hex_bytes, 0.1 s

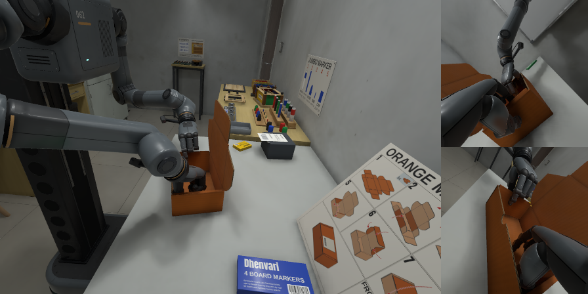R -57 429 480, 10 99 -4, 46 -1 89, 25, tips 17 17 124, 26 75 125, 6 44 75, -13 40 67. L -85 394 644, 19 89 -41, -18 44 88, 2, tips 16 -35 122, 25 -61 124, 6 -45 64, -14 -43 57. Base. Camera 1249, 4 47 88, 100 -8 0

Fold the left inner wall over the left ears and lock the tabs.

800800800800800800AD080080080080080080080080080080080080080080D8217B17FC813FFE8007F17FA7FF8147FC800800800800800800800800800
